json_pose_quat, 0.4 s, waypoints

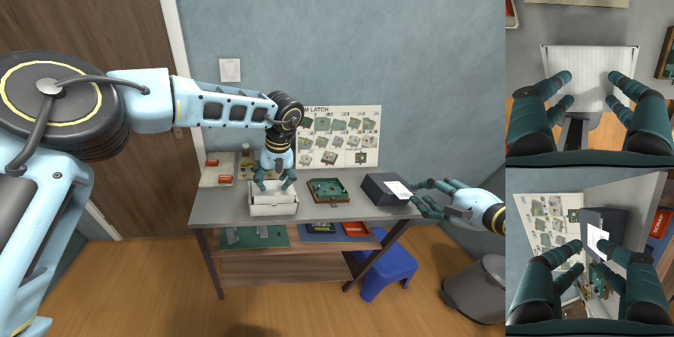R 508 -399 106, 88 15 -45, -44 -8 -89, 17, tips 19 -16 131, 19 16 131, -19 16 131, -19 -16 132. L 515 -2 94, 14 2 -99, 18 -98 1, 45, tips 19 31 131, 19 -31 131, -19 -30 130, -19 30 131. Base. Camera 137 9 429, 79 10 -60, 13 -99 0
{"right": {"position": [0.508, -0.399, 0.106], "rotation": [0.402, -0.652, 0.547, -0.339], "gripper": 0.017, "thumb": [0.019, -0.016, 0.131], "index": [0.019, 0.016, 0.131], "middle": [-0.019, 0.016, 0.131], "ring": [-0.019, -0.016, 0.132]}, "left": {"position": [0.515, -0.002, 0.094], "rotation": [0.003, -0.993, -0.091, -0.069], "gripper": 0.045, "thumb": [0.019, 0.031, 0.131], "index": [0.019, -0.031, 0.131], "middle": [-0.019, -0.030, 0.130], "ring": [-0.019, 0.030, 0.131]}, "base": [0.000, 0.000, 0.000]}

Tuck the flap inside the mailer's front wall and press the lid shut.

{"right": {"rotation": [0.401, -0.652, 0.547, -0.339], "index": [0.019, 0.017, 0.131]}, "left": {"position": [0.516, -0.002, 0.094], "rotation": [0.004, -0.993, -0.091, -0.069], "middle": [-0.019, -0.031, 0.132]}}
